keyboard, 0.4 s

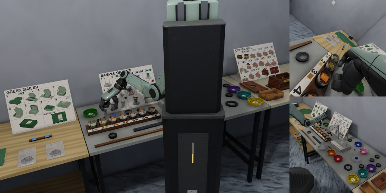R -297 857 1630, -13 99 -6, -90 -15 -40, 15, tips 22 33 129, 23 80 131, 8 52 89, -14 48 80. Base. Camera 957, -3 42 91, 100 6 0

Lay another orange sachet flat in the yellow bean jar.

> d40 r6 w2 e8 z3 thumb 0 -3 0 index 0 2 0
